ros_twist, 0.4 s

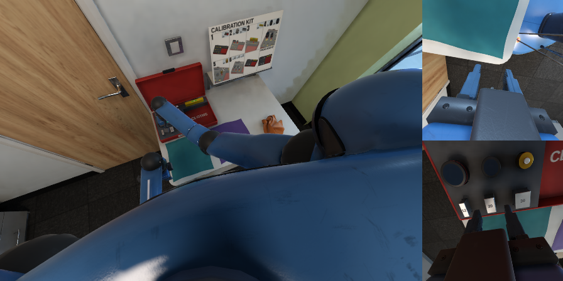R 572 40 93, 0 0 -100, 0 -100 0, 45. L 309 129 104, 0 0 -100, -100 0 0, 45. Base. Head -22 66. Camera 86 -22 864, 38 -15 -91, -37 -93 0

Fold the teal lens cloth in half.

right_twist: {linear: {x: -0.060, y: -0.033, z: 0.021}, angular: {x: -0.01, y: -0.01, z: 0.42}}
right_gripper: {position: 0.045}
left_twist: {linear: {x: 0.001, y: -0.007, z: -0.025}, angular: {x: 0.00, y: 0.00, z: -0.02}}
left_gripper: {position: 0.045}
cmd_vel: {linear: {x: 0.000, y: 0.000}, angular: {z: 0.000}}
head: {pan: 0.00, tilt: 0.00}
